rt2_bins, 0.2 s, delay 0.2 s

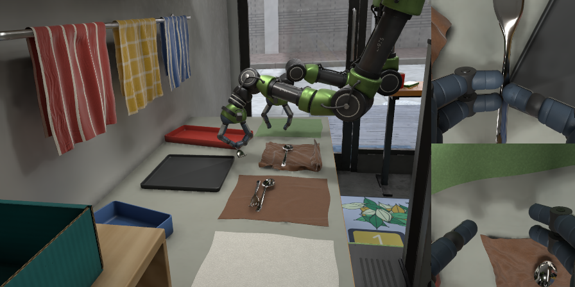R 450 -154 63, 0 0 -100, -100 8 0, 50, tips 0 -34 145, 12 33 147, -12 33 146. L 571 121 64, -6 16 -99, 93 36 0, 0, tips 0 8 128, 12 -8 130, -12 -8 130. Base. Camera 323 1333 515, 24 -91 -33, -97 -23 -6

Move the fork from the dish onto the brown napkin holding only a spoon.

0 128 128 128 128 128 128 153 128 128 128 128 128 128 128 128 128 115 119 128 127 128 121 255 128 128 128 128 128 128 128 128 128 128 128 128
